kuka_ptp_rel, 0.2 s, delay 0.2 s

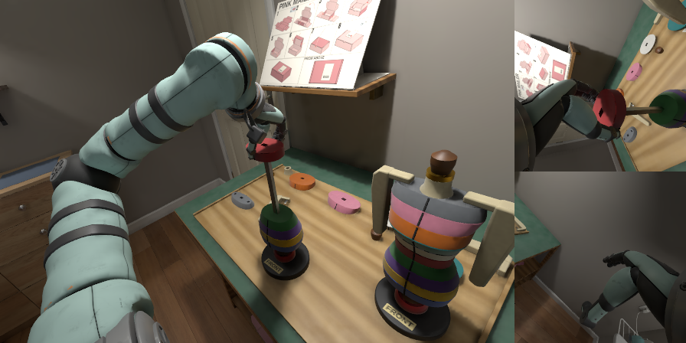R joints 74 118 -16 108 140 -96 54, 419 -371 463, 17 2 -98, 98 8 17, 81, tips 14 0 94, 19 100 99, 3 103 102. L joints 12 103 37 120 118 -120 69, 424 434 349, -2 43 -90, -100 -6 -1, 58, tips 13 -5 104, 18 -75 105, 3 -75 106. Torso joints 165. Base. Head 53 22. Camera 172 74 544, 46 74 -49, 78 -60 -18

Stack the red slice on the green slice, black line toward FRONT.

L: PTP_REL {A1 -1.02, A2 -0.88, A3 -1.14, A4 1.89, A5 -2.38, A6 0.62, A7 0.75}
L: GRIP(43.3)
